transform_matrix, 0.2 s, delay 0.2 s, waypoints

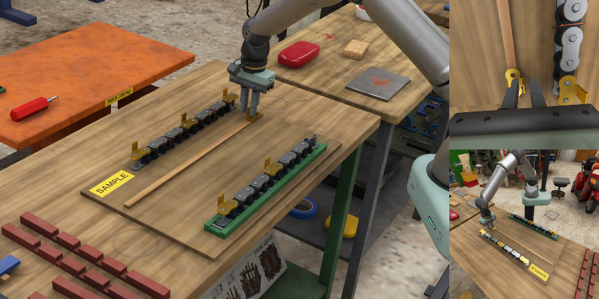R 490 -369 40, 0 0 -100, 79 -61 0, 18. Camera 727 1237 887, -10 -85 -52, -99 7 8
matrix: 0.610 0.792 0.001 0.490 0.792 -0.610 -0.001 -0.369 -0.001 0.001 -1.000 0.040; gripper: 0.018

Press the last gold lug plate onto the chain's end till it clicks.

matrix: 0.611 0.791 0.002 0.489 0.791 -0.611 0.002 -0.369 0.002 0.000 -1.000 0.040; gripper: 0.000
